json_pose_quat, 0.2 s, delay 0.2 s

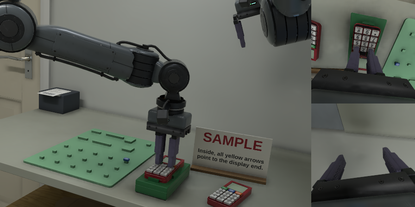R 595 -187 364, 30 -30 -91, -11 93 -34, 94. L 276 -48 64, 0 0 -100, 1 100 0, 22. Base. Camera -502 -337 406, 90 38 -24, 40 -91 8
{"right": {"position": [0.595, -0.187, 0.364], "rotation": [0.140, -0.078, 0.973, -0.164], "gripper": 0.094}, "left": {"position": [0.276, -0.048, 0.064], "rotation": [0.000, -0.004, -1.000, -0.001], "gripper": 0.022}, "base": [0.000, 0.000, 0.000]}

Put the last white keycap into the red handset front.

{"left": {"position": [0.275, -0.048, 0.068], "gripper": 0.029}}
